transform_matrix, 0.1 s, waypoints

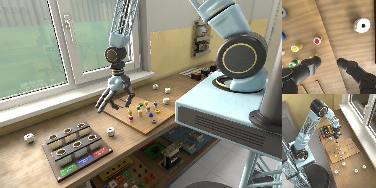R 571 98 111, 0 1 -100, 44 90 0, 35, tips 0 -30 176, 30 125 157, 0 28 178, -30 124 157. Camera -50 644 544, 60 -69 -41, -77 -64 -5
matrix: -0.896 0.444 -0.004 0.571 0.444 0.896 0.005 0.098 0.006 0.003 -1.000 0.111; gripper: 0.035; thumb: 0.000 -0.030 0.176; index: 0.030 0.125 0.157; middle: 0.000 0.028 0.178; ring: -0.030 0.124 0.157

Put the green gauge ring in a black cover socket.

matrix: -0.905 0.425 -0.001 0.578 0.425 0.905 -0.001 0.046 0.001 -0.002 -1.000 0.112; index: 0.030 0.124 0.157; ring: -0.030 0.123 0.158
